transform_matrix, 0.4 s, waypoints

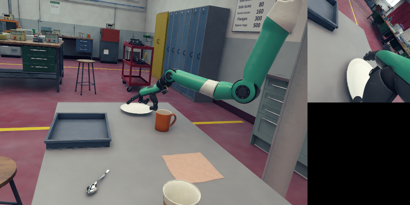R 431 -479 50, -9 -26 -96, 82 -56 8, 65, tips 24 24 133, 35 165 133, 8 55 93. Camera 811 687 457, -33 -90 -29, -94 31 10
matrix: 0.562 0.822 -0.087 0.431 0.783 -0.563 -0.265 -0.479 -0.267 0.081 -0.960 0.050; gripper: 0.065; thumb: 0.024 0.024 0.133; index: 0.035 0.165 0.133; middle: 0.008 0.055 0.093

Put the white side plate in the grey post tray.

matrix: 0.563 0.823 -0.081 0.433 0.786 -0.563 -0.255 -0.479 -0.256 0.080 -0.963 0.042; index: 0.035 0.166 0.131
